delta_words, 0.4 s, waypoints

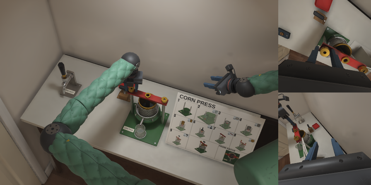R 326 1345 1000, -60 56 57, 69 1 72, 44. L -49 1423 1016, 0 100 0, 100 0 -9, 39. Base. Camera 2482, -1 82 57, 100 1 0

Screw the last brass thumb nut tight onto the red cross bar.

R near 1 L right 1 up 1 ccw 52 B500500500
